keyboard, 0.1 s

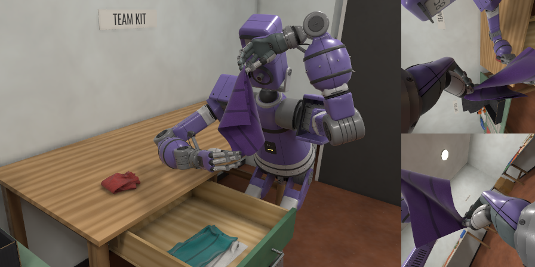R 125 433 986, 97 -20 -15, -19 -19 -96, 0, tips 18 41 124, 21 51 126, 7 46 125, -12 47 122. L 131 173 1000, -69 57 -44, 54 0 -84, 0, tips 16 -40 125, 22 -51 126, 5 -47 125, -13 -47 122. Base. Camera 1491, 1 35 94, 100 -3 0

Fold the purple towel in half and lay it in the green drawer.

-
